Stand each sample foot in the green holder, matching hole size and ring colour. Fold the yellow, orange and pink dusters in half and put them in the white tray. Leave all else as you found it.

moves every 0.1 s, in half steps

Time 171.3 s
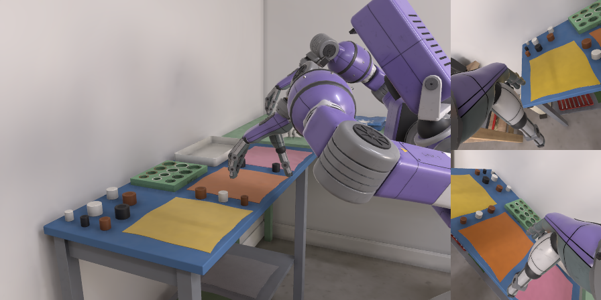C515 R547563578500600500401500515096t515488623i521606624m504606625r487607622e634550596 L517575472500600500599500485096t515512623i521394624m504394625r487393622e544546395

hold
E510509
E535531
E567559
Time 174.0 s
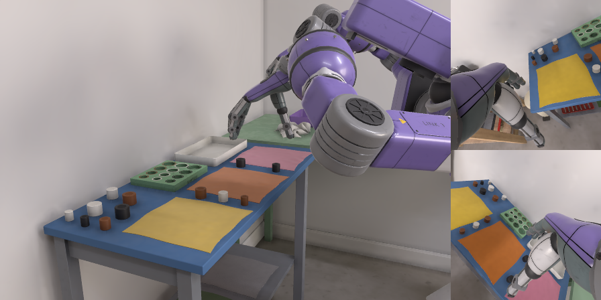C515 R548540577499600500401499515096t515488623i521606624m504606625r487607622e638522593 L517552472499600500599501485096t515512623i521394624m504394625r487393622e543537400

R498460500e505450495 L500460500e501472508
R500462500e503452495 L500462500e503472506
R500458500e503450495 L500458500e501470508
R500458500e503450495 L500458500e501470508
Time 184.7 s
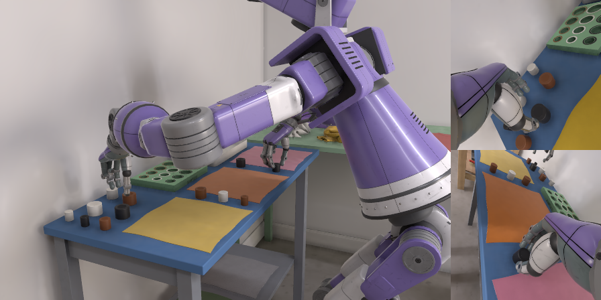C515 R542613602500600500409500458026t515526624i524565625m506568625r490540566e635572609 L427599515500600500561500421055t515488624i524418625m506418625r490460566e483546433

Rt500504500i500495500m500496500
Rt500501500i500499500m500496500
Rt500499500m500496501
Rt500501500i500498499m501500500
Rt500507499i499495499m500499499r500500499
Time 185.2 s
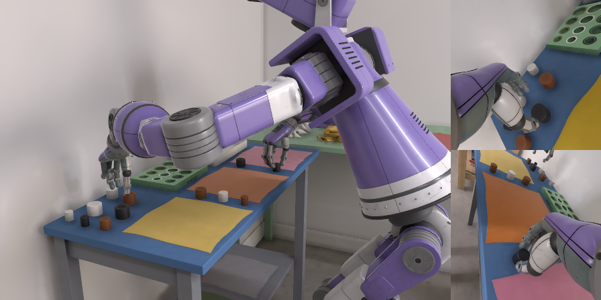C515 R542613602500600500409500458023t515525625i524564626m506564626r490540566e635572609 L427599515500600500561500421055t515488624i524418625m506418625r490460566e483546433

Rt501513497i499493498m500497498r500500497
hold
Rm500496498r500500497
Ri499493498m500495498r500500497
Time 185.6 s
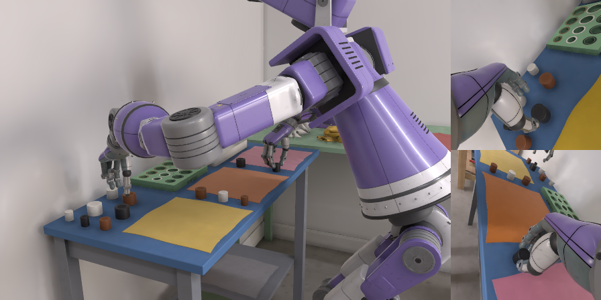C515 R542613602500600500409500458021t515528624i524563625m506564625r490540563e635572609 L427599515500600500561500421055t515488624i524418625m506418625r490460566e483546433

hold
Rt502511497r500500497
Rt502512497r500500497
R500492500i499492498
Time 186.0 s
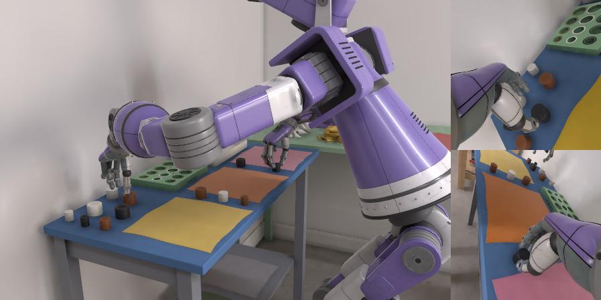C515 R542613602500600500409500458021t515528624i524563625m506564625r490540560e635572609 L427599515500600500561500421055t515488624i524418625m506418625r490460566e483546433

R500478500r500501497
R500464500t502513497
R500456500i498492498m500495498
R492452498r500501499
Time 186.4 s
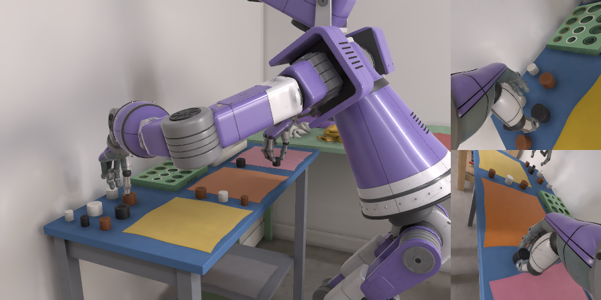C515 R542606602500600500409500458020t515528624i525563626m506564625r490541557e635570611 L427599515500600500561500421055t515488624i524418625m506418625r490460566e483546433

R477454493500502500500
R460464487500506500500t502514496r500502499
R444480485500508500500i498491497m500494498e437520524
R430492481500508500500
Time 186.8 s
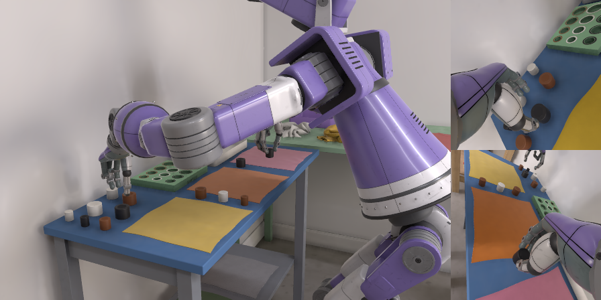C515 R534599600500600500408500461020t515528624i524563626m506564625r490543556e626570617 L427599515500600500561500421055t515488624i524418625m506418625r490460566e483546433

R425498480500508500500
R421500477501508502500
R417500475499508503500
R416498476498510501500
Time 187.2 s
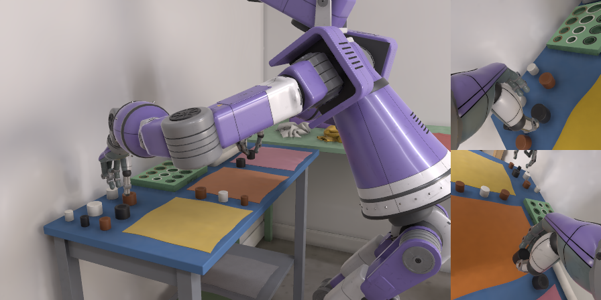C515 R517599595500600500406500467020t515528624i524563626m507564625r490544556e606578618 L427599515500600500561500421055t515488624i524418625m506418625r490460566e483546433

R413498475500510500500
R413498475501510502500
R412500474501510502500
R413500475501508502500
